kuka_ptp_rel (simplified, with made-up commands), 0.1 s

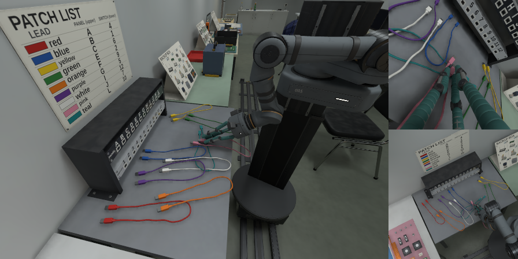R joints -54 127 84 121 27 -98 118, 306 -315 33, 30 -78 -55, 20 -52 83, 17. Torso joints 831. Base. Camera 843 -49 576, -66 -41 -63, -52 86 -1

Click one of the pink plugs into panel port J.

PTP_REL {A1 2.66, A2 -1.88, A3 -4.60, A4 3.00, A5 -2.89, A6 6.18, A7 -2.50}
GRIP(0.3)
